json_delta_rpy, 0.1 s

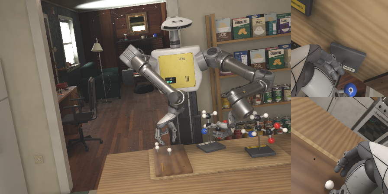R 582 -44 94, 0 12 -99, 16 -98 -12, 36, tips 14 24 134, 26 77 135, 7 77 135, -11 43 71. L 549 184 125, -42 -89 -19, 48 -39 78, 39, tips 14 -23 134, 25 -78 135, 6 -78 135, -11 -44 71. Base. Camera 2174 164 648, -97 -18 -19, -16 98 -12

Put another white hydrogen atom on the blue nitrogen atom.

{"right": {"position": {"x": 0.3, "y": -0.3, "z": -2.8}, "rotation": {"roll": -0.3, "pitch": 0.2, "yaw": 0.1}}, "left": {"grip": 0.37}}
